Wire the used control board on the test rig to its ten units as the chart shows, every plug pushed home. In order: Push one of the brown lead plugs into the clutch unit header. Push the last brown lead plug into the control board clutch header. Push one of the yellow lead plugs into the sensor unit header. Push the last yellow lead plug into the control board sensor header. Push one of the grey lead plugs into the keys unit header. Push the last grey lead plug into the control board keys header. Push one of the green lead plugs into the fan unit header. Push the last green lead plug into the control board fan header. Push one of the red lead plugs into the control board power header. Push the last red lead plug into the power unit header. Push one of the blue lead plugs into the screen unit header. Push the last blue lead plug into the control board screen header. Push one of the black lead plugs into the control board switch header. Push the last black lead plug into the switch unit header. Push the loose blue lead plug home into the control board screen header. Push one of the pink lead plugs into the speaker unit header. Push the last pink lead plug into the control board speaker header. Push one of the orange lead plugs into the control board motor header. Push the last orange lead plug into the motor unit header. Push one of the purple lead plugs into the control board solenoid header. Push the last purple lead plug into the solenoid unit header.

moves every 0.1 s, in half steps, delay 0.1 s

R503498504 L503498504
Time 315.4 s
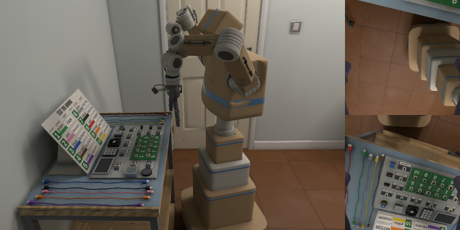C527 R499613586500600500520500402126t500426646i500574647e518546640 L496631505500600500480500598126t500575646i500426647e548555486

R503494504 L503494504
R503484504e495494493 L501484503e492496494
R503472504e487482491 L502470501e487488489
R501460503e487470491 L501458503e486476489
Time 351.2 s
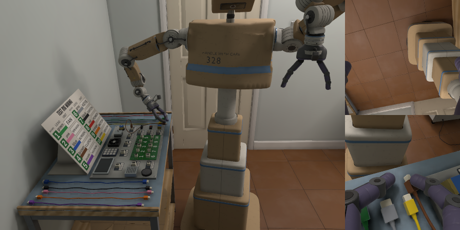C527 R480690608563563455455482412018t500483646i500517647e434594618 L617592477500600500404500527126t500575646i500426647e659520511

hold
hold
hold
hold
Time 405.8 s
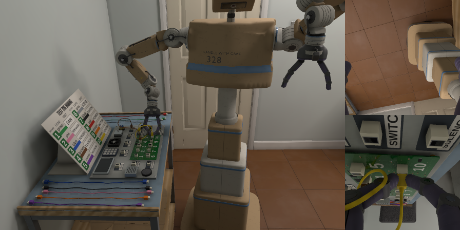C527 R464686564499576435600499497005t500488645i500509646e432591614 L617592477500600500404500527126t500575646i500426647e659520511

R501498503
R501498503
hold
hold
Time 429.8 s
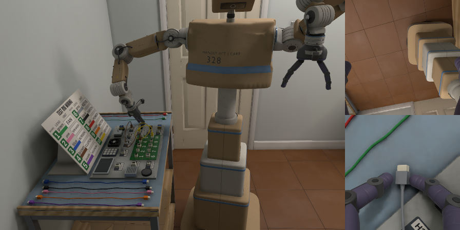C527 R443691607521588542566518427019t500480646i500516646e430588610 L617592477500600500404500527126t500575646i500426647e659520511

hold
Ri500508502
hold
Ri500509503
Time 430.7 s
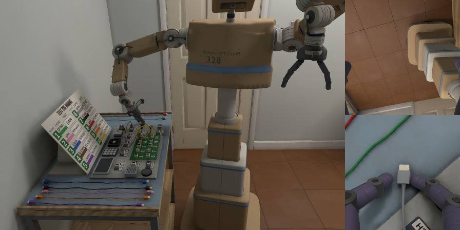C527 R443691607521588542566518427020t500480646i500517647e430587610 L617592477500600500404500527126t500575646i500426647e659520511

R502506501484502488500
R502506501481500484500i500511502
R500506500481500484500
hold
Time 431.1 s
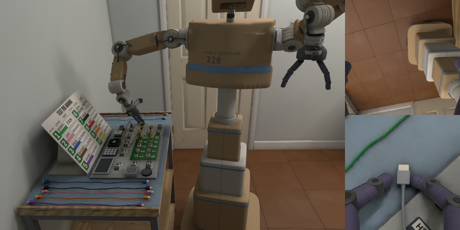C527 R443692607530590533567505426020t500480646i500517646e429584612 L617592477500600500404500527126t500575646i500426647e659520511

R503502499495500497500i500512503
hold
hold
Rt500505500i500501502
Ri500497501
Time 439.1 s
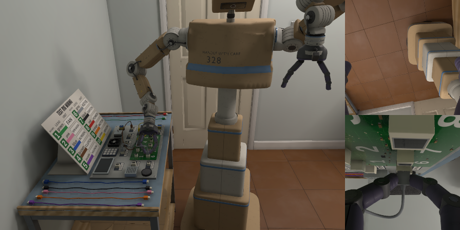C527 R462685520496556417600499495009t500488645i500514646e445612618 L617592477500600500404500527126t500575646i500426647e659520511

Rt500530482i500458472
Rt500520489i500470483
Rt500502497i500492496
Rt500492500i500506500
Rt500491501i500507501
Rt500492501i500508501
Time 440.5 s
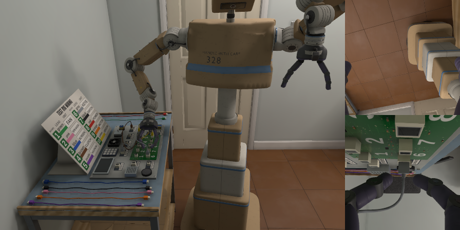C527 R462680526497556417600499495025t500479646i500521647e441606622 L617592477500600500404500527126t500575646i500426647e659520511

R490390526499482502500
R480388537498478499500
R466404557498474499500
R452442581498470499500
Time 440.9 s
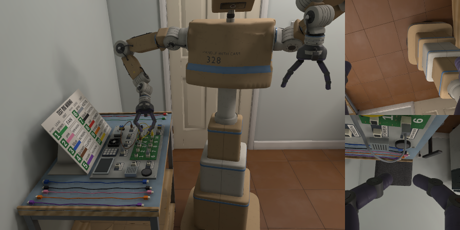C527 R459659533506556417600499507025t500480646i500521647e429578618 L617592477500600500404500527126t500575646i500426647e659520511

R438472599497466501500
R432488612499464502500
R431494613505464503500
R431496613518462509500
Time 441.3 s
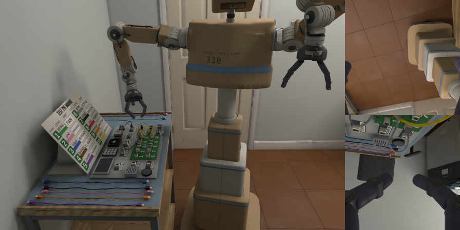C527 R448651552524556421596499529024t500479646i500521647e427557606 L617592477500600500404500527126t500575646i500426647e659520511

R434498608530460517500
R438496603536462522500
R441494598539464526500
R445494595539464530500
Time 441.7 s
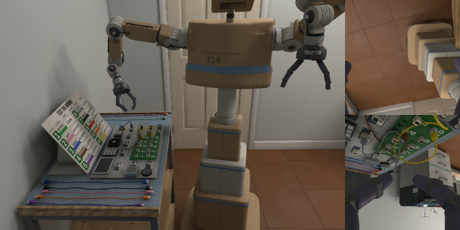C527 R434651575537572442584500554024t500479646i500521647e428551601 L617592477500600500404500527126t500575646i500426647e659520511

R446494592537464534500
R448496588536466535500
R452496585537468538500e515478443
R452496585535468542500e516476454
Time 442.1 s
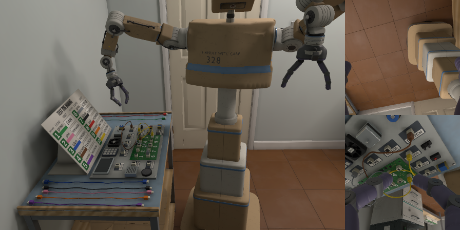C527 R422651594529591472568500573024t500479646i500521647e430545591 L617592477500600500404500527126t500575646i500426647e659520511

R455496583532470544500e515476469
R454498584528470547500e511482483
R451500583527470549500e504490495
R442506578526470551500e498500513
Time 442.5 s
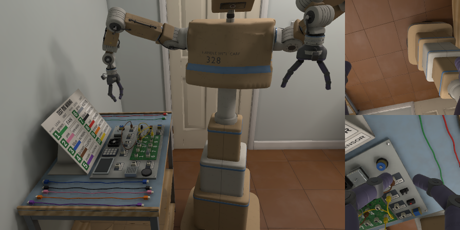C527 R412652612503600497551501586024t500479646i500521647e433540585 L617592477500600500404500527126t500575646i500426647e659520511

R433516565524472552500
R422530546519472552500
R412542530518472554500e477548551
R405556516516472554500
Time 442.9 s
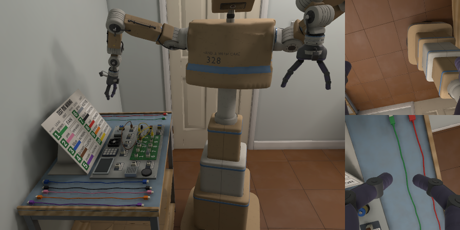C527 R396655625468594510531501595024t500479646i500521647e431544589 L617592477500600500404500527126t500575646i500426647e659520511

R410566507510474552500
R428574507507478546500
R445578507505482540500
R465572507502486532500
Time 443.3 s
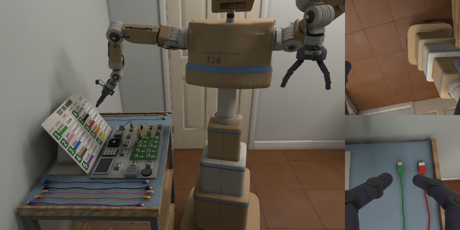C527 R377669627436577508513500599024t500479646i500521647e427560605 L617592477500600500404500527126t500575646i500426647e659520511

R478562505500490522500
R485550504500494513500
R490536502
R497518501
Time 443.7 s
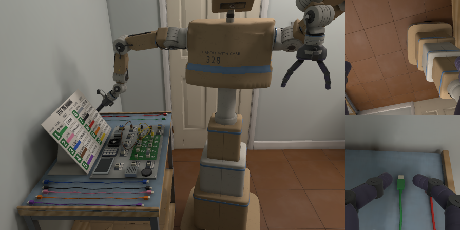C527 R370682628425566504505500600024t500479646i500521647e431579622 L617592478500600500404500527126t500575646i500426647e659520511

R500504500499500502500
hold
hold
R503512499t500501500i500499500
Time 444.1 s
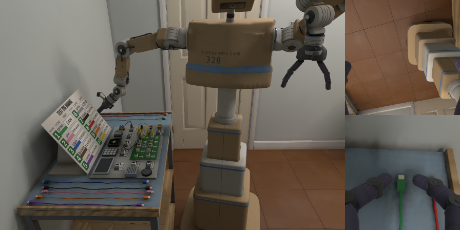C527 R369685628424565503505500600024t500479646i500521647e432582624 L617592477500600500404500527126t500575646i500426647e659520511

R503528499t500509497i500488496
R503530499501500503500t500503500i500496500
R502522501t500511496i500484494
R503514499t500498501i500502501
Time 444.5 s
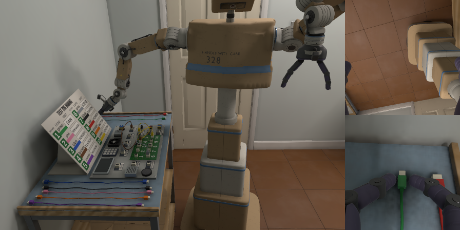C527 R369690628423564504505500600012t500485645i500514645e435588627 L617592477500600500404500527126t500575646i500426647e659520511

R504510500t500497501i500504502
R504506500t500494502i500508503
hold
Ri500501501
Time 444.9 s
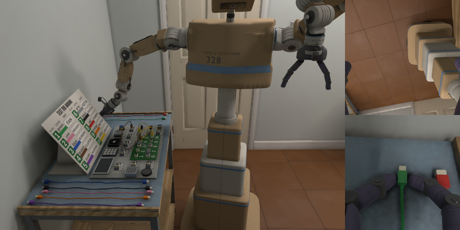C527 R370693627423564504505500600016t500483645i500516646e436592627 L617592477500600500404500527126t500575646i500426647e659520511

Rt500499501
Rt500503501i500496501
Rt500504500i500495500
Rt500505500i500494500
Rt500506500i500493499
R502498501t500505500i500493499
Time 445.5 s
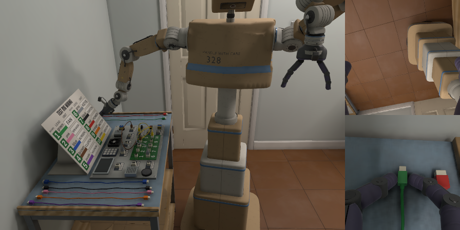C527 R370693628423564504505500600012t500486646i500514647e436592627 L617592477500600500404500527126t500575646i500426647e659520511

Rt500501499i500496498
Rt500512494i500479490
Rt500523486i500464477
Rt500527484i500461474
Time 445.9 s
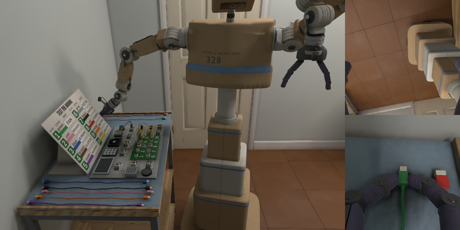C527 R369693627423564504505500600008t500488646i500512647e436592627 L617592477500600500404500527126t500575646i500426647e659520511

Rt500529482i500459471
Rt500523487i500465478
Rt500517491i500473485
R504494502t500513494i500478490
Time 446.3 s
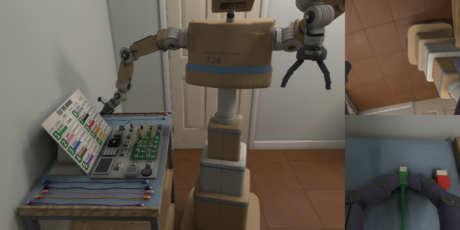C527 R369693627423564504505500600005t500490645i500511646e436592627 L617592477500600500404500527126t500575646i500426647e659520511

R506478501
R511458501499504497500
R528444498498510490500
R547436494497516483500t500517492i500473486
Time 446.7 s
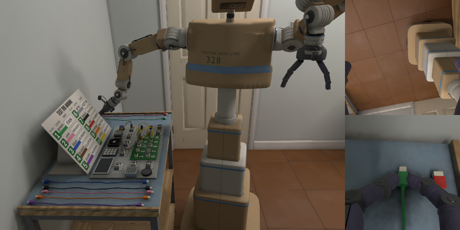C527 R370689628424564504506500600006t500489645i500512647e434587626 L617592477500600500404500527126t500575646i500426647e659520511

R569434491497524474500t500520489i500469482
R584430492493532468500t500523488i500465479
R592432494492538463500t500526485i500462475
R593434492488542461500t500528483i500459471
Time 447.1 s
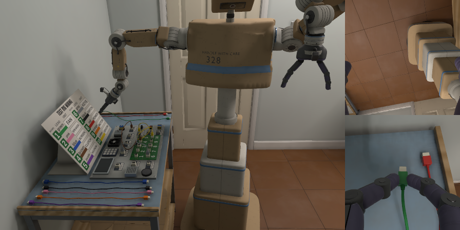C527 R384677626437576513521501598005t500489645i500511646e427565609 L617592477500600500404500527126t500575646i500426647e659520511

R586446480486544460500t500529482i500457469
R577456462484544461500
R562470441479544461500
R547482427476544464500
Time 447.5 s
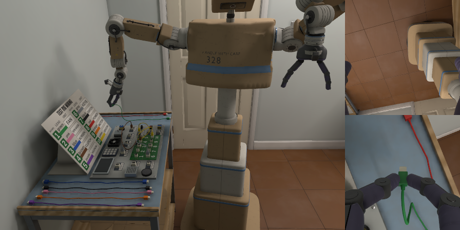C527 R402666621464592519549501587005t500490645i500511646e429547595 L617592477500600500404500527126t500575646i500426647e659520511

R536492417474542467500
R532494416471542468500
R531496415468542469500
R531496417465542472500
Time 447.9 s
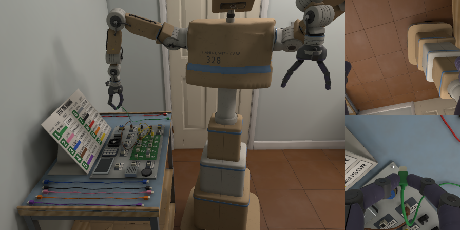C527 R411664605492599508574501568005t500490645i500511646e432540594 L617592477500600500404500527126t500575646i500426647e659520511

R532496416462542477500
R533496418463542480500e496514536
R536498413460542482500e494520535
R535498410461540485500
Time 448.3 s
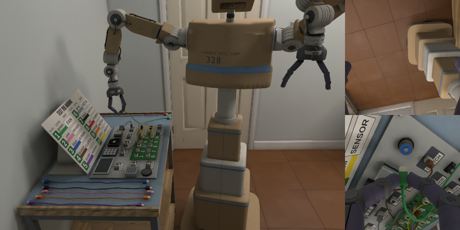C527 R418664586508598482591501542005t500490645i500511646e431541602 L617592477500600500404500527126t500575646i500426647e659520511

R538498403459540489500
R541502402460540491500t500527484i500460472
R539516410464536496500t500527483i500459471
R535532424470530498500t500529482i500457469
